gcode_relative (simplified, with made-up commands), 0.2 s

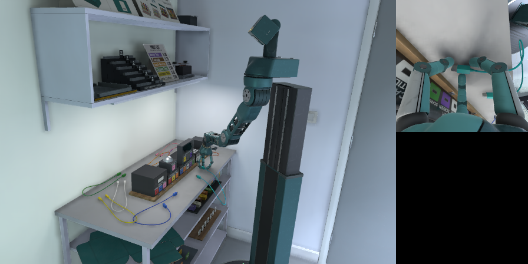R 104 -519 858, 8 3 -100, 22 97 4, 36, tips 0 -27 153, 22 13 153, -23 13 152. Base. Camera 837 1148 1671, -36 -88 -30, -93 37 4

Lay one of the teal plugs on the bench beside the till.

G91 G1 X-0.2 Y-0.4 Z12.5 A0.0 B0.0 C0.0 S35.7
M100 (index) 4.1 1.5 1.1
M100 (middle) -2.9 1.6 1.8
